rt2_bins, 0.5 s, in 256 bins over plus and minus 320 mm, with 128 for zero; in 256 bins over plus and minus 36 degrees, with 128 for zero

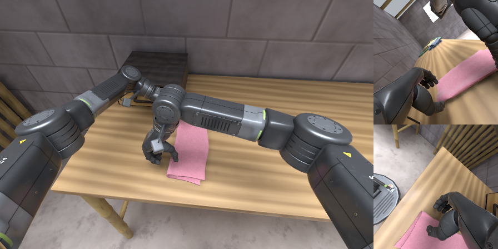R 409 107 66, -2 -36 -93, 6 93 -36, 47, tips 15 16 124, 21 78 125, 4 78 125, -12 79 122, -27 80 109. L 599 97 66, -2 -36 -93, 5 93 -36, 47, tips 15 -16 124, 21 -78 125, 4 -78 125, -12 -79 121, -27 -80 109. Base. Head 6 43. Camera 107 10 556, 68 7 -73, 10 -100 -1

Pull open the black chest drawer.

0 128 127 143 158 127 129 131 128 128 128 128 128 128 128 128 128 128 128 128 128 128 128 128 127 143 156 127 128 131 128 128 128 128 128 128 128 128 128 128 128 128 128 128 128 128 128 128 128 128
